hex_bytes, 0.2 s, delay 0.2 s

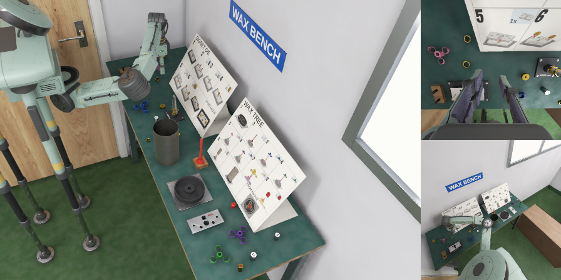R -185 1028 1424, 2 100 0, 41 -1 -91, 34. Base. Camera 1163, 4 73 68, 100 -5 0

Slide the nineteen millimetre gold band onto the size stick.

8176B194B800800800B7E800800800
